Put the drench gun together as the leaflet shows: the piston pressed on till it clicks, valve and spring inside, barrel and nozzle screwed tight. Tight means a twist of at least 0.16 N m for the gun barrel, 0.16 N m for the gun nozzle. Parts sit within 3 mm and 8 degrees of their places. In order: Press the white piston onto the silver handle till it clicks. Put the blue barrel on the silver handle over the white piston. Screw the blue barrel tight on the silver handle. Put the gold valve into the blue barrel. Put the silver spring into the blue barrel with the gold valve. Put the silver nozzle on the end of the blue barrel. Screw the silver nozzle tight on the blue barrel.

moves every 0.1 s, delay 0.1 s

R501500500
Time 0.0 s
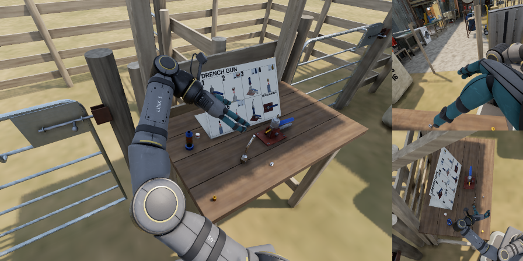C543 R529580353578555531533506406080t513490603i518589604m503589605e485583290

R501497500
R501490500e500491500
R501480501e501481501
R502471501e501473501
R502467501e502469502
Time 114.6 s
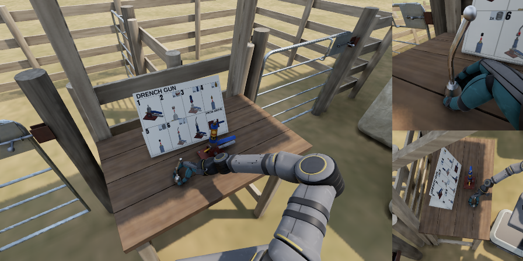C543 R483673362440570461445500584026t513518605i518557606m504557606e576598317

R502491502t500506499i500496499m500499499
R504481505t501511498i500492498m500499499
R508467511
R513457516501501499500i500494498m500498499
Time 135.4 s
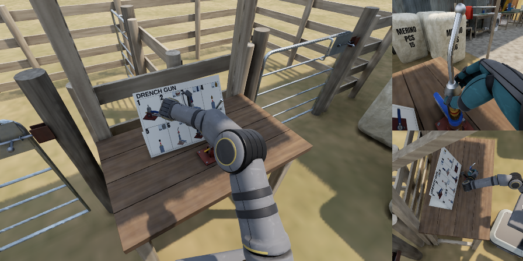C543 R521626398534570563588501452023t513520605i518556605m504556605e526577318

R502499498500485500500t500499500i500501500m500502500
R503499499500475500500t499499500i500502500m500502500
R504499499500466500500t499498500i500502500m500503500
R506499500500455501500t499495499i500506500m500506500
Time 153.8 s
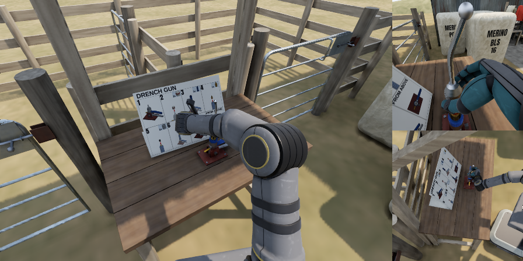C543 R521627399489568572599500515039t513512604i517565605m503564605e538559302

R506500501499438500500
R505501501498442500500e530490475
R503503500498445500500e549505492
R503503502498443500500
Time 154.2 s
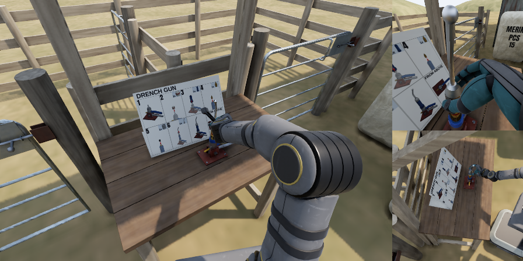C543 R521627399448569550569499572038t513514604i517564605m503565605e547554292

R504500504499440500500
R505495507500437501500e577551525
R506494508501437501500
R505497508501441501500
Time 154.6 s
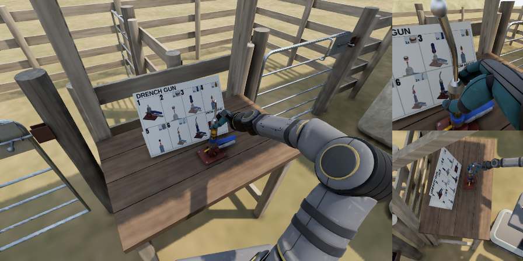C543 R520627399429570506510501599038t513514604i517564605m503565605e570567299

R503500507501447501500
R502501505500456501500
R501502503500466501500
R500502501500479500500
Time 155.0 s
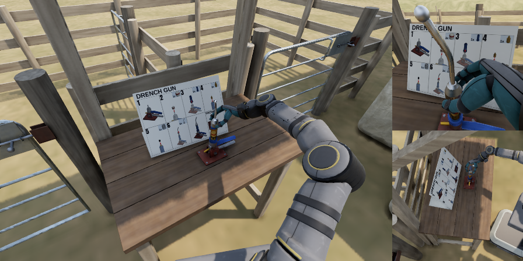C543 R521627399435570470458500591038t513514604i517564605m503565605e571584313

R500501500500489500500
R500500500
hold
hold
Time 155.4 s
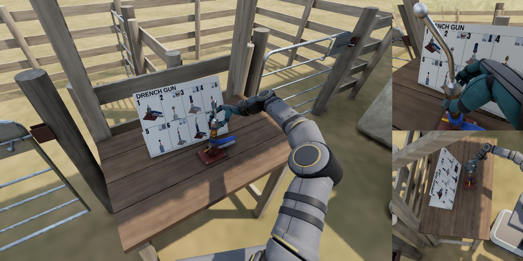C543 R521627399438570464450500586038t513514604i517564605m503565605e569588317

hold
R500499500500501500500t500505500i500495500m500495500
hold
R500499500500502500500i500495500m500495500
Rt500504500i500495500m500495500
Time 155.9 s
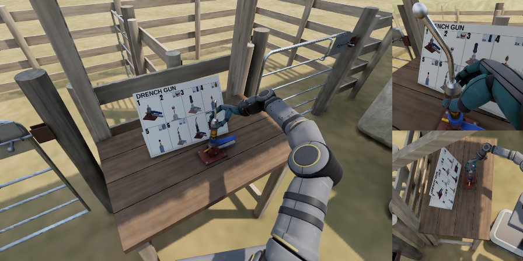C543 R521627399438570464450500587030t513518604i517560605m503560605e569587317

R501499500500502500500t500504500i500495500m500495500
Ri500495500m500498500
R501500500500502500500t500507499i500495499m500498499
R501500499500503500500t501516496i500490497m500495498
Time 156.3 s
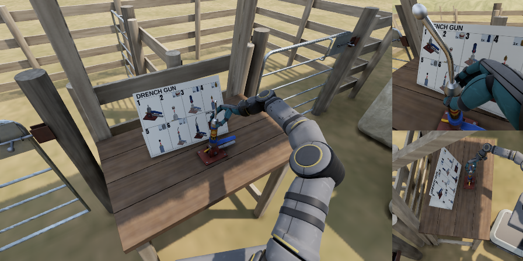C543 R521627399437570465452500588026t513519605i518558606m503558606e569587316

R501499499500508500500t502524492i499485495m501492497
R501499499500515500500t502523492
R502499498500527500500t502524492i499484495m501490497
R502499497500538500500m500490497
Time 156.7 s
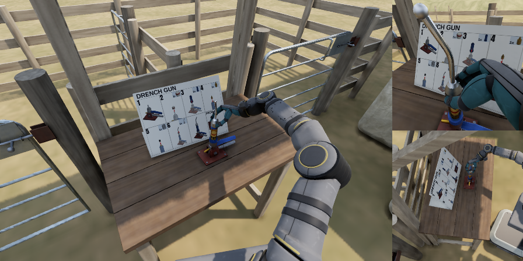C543 R521627399434570472461500592023t513521604i517557605m504558605e572582311

R502499495500550500500
R501499493500559500500
R501501493499561500500
R500502493499558499500
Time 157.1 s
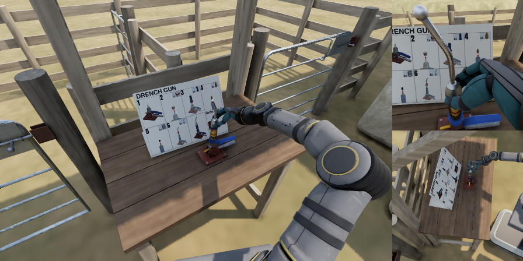C543 R520627399428569509513501599022t511521604i517555605m503557605e568565297

R500501494500554499500e419460481
R499498495501552499500e423473487
R499497495501551499500e440487495
R498498496500552499500
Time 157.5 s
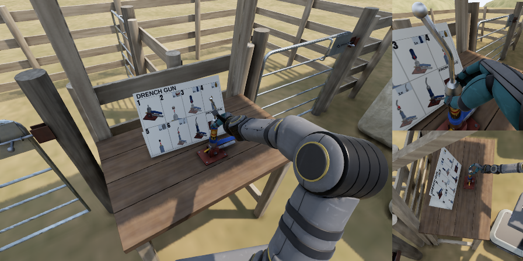C543 R521627399446569548567501575022t512521604i518556605m503557605e545554292

R497499496499558499500t504524492
R496499496499563500500
R495500496499563500500
R494500496499557499500t505526491i500487495m501492497
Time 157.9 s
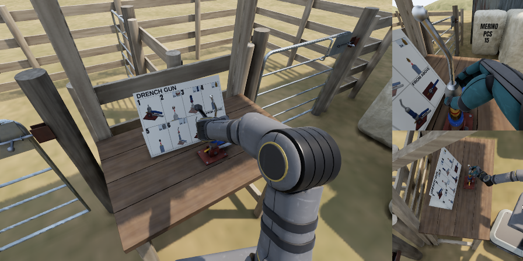C543 R521627399484569570598501521023t512520605i517555605m503556605e537559302

R495500497499547499500
R496500498499535499500
R498499498500522499500
hold
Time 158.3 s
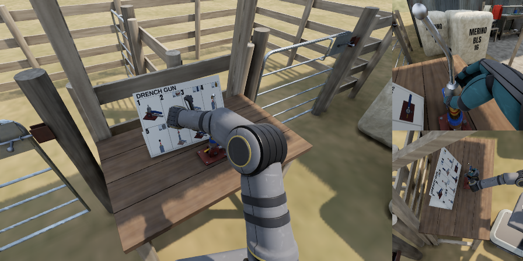C543 R521627398521570568596500471022t514520605i518555605m504556605e528570313

hold
hold
hold
R500498498500499500500t501517495i499491497m500495498
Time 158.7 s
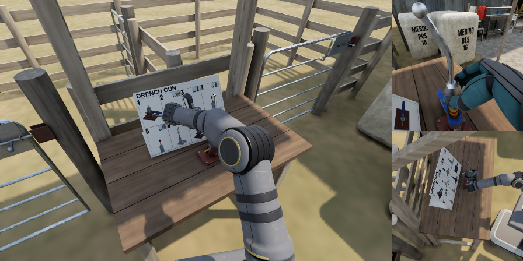C543 R521627398525570567593500464023t514520605i519555605m504556605e527572314

R501498498500497500500t500504499i500498499m500499499
R501498498499493501500t500499500i500501500m500501500
R502498499499486501500t500499500i500501500m500501500
R503498499498477501500t500499500i500502500m500502500
R504499500497469501500t500498500i500502500m500503500
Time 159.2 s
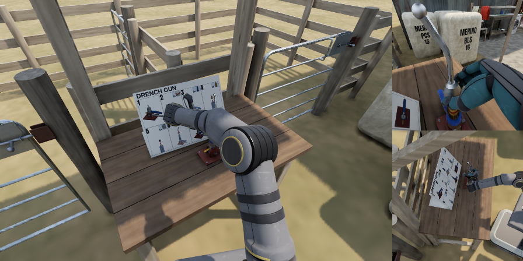C543 R521627398519571568596500472027t514518605i519558605m504558605e530568311

R506499501496459500500t500494500i500506500m500507500
R506499501496450500500t499494499
R507499502497443500500t499497500i499505500
R506500502497438500500t499500500
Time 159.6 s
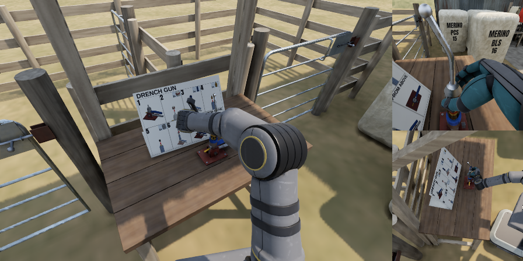C543 R521627399489573567599500517038t514513604i519563605m504564605e538558299

R506500502499436500500t499501500
R504501503500435500500t499501500
R504502502500438501500
R504502501500442502500e554518512
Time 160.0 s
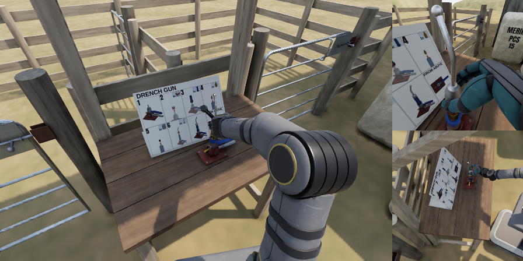C543 R521627400449573545565499576038t513514604i518565605m504565605e547555293

R505500502500447504500e549524520
R504497504501451505500
R503498505501458505500
R503500504501465504500
